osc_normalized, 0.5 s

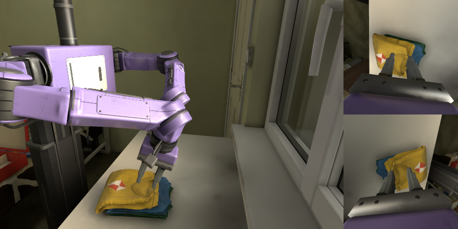R 480 -204 886, -35 -2 -94, -90 -29 34, 34. L 443 -88 887, -29 -18 -94, 90 29 -33, 34. Base. Camera 725 -648 1258, -34 88 -33, 93 36 1

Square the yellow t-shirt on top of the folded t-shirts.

[0.160, 0.049, -0.097, -0.047, 0.143, 0.001, 0.28, 0.157, 0.060, -0.104, -0.052, 0.145, -0.003, 0.28, 0.000, 0.000, 0.000]
